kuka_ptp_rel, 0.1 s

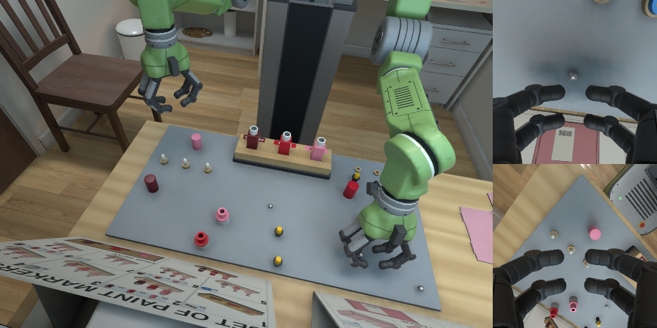R joints 12 -30 73 70 122 146 -26, 427 -268 915, 0 0 -100, -71 70 0, 21, tips 19 -18 130, 18 19 130, -18 18 130, -18 -18 130. L joints 0 21 12 58 150 91 74, 635 206 780, 25 5 -97, -18 98 0, 20, tips 19 18 130, 18 -18 131, -18 -19 131, -18 18 131. Torso joints 745. Base. Camera 913 -11 1326, -65 -11 -76, -21 98 4

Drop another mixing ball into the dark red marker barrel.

R: PTP_REL {A1 -1.34, A2 0.88, A3 -1.35, A4 0.75, A5 0.46, A6 -0.24, A7 2.63}
R: GRIP(20.7)
L: PTP_REL {A1 -0.04, A2 0.10, A3 -0.22, A4 -0.19, A5 0.15, A6 -0.41, A7 0.22}
L: GRIP(20.7)
